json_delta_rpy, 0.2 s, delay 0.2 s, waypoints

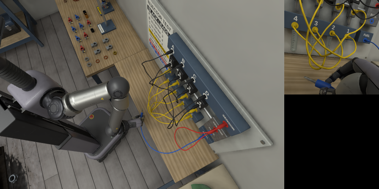R 309 -386 870, 64 18 -75, 51 -83 24, 2, tips 13 29 104, 13 50 105, 5 38 53, -8 36 47. Base. Camera 174 -617 1819, 24 31 -92, 66 -75 -8

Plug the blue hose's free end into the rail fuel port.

{"arm": {"position": {"x": -23.8, "y": -53.4, "z": 15.6}, "rotation": {"roll": -6.0, "pitch": -3.4, "yaw": -8.8}, "grip": 0.00, "thumb": {"thumb_x": 1.9, "thumb_y": 14.4, "thumb_z": -5.9}, "index": {"index_x": 2.3, "index_y": -15.0, "index_z": -5.9}, "middle": {"middle_x": -0.1, "middle_y": -1.0, "middle_z": 0.7}, "ring": {"ring_x": 0.0, "ring_y": 0.0, "ring_z": -0.1}}, "base": {"forward": -0.3, "left": 0.2, "turn_left": 0.0}}
